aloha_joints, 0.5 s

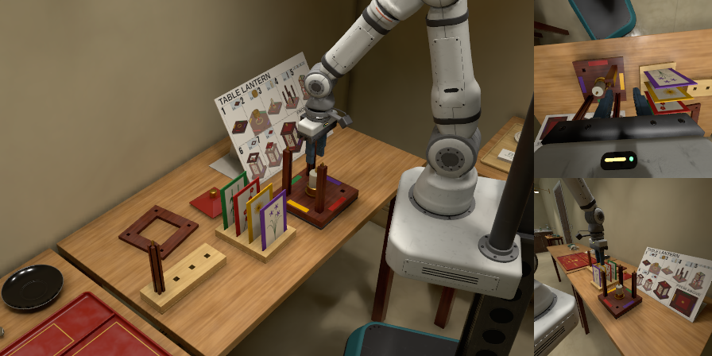R joints 5 8 137 0 34 18, 396 -31 244, 1 0 -100, 40 92 1, 36. Torso joints 590. Base. Camera 151 1284 1193, 22 -76 -61, -96 -28 0
[0.095, 0.145, 2.395, 0.008, 0.590, 0.308, 0.32, 0.590, 0.000, 0.000, 0.000]

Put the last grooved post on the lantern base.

[-0.187, 0.301, 2.115, 0.002, 0.717, 0.601, 0.32, 0.590, 0.000, 0.000, 0.000]
